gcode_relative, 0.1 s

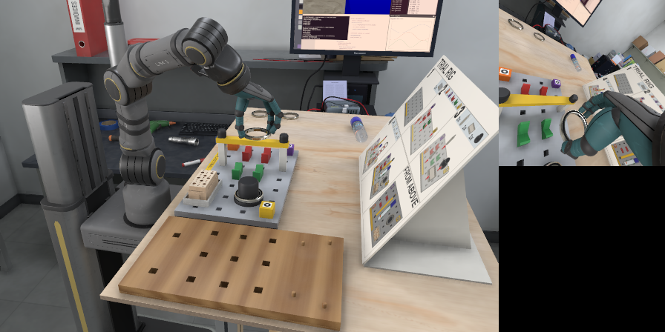R 411 -139 138, 0 2 -100, 76 65 1, 53, tips 13 6 104, 17 72 105, 3 72 105. Base. Camera 578 -894 438, -21 87 -44, 97 23 -1

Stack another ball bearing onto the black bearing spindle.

G91 G1 X-0.5 Y-13.9 Z-9.9 A0.0 B0.0 C0.0 S38.5
